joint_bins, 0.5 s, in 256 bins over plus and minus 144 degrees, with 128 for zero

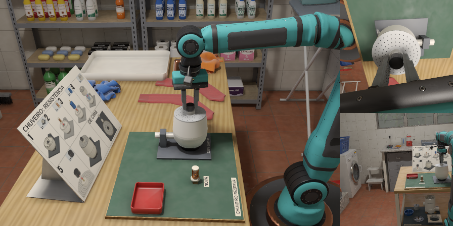R joints 0 -14 108 0 86 83, 509 -2 190, 0 0 -100, 99 11 0, 27. Camera 564 1036 805, 1 -85 -53, -100 1 -3

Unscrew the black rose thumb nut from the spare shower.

128 128 128 128 128 75 0
